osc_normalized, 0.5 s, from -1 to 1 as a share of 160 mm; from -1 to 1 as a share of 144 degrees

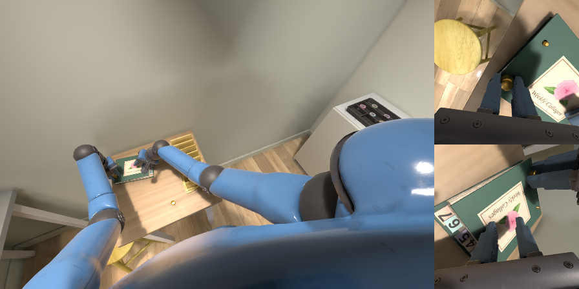R 605 218 850, 25 67 -70, 24 66 71, 31. L 587 346 841, 0 0 -100, 40 -92 0, 21. Base. Camera 94 -26 1620, 52 -20 -83, -36 -93 0

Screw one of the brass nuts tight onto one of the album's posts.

[0.000, 0.000, 0.000, 0.000, 0.000, 0.000, 0.33, 0.000, -0.002, 0.002, 0.000, -0.002, 0.262, 0.30, 0.000, 0.000, 0.000]
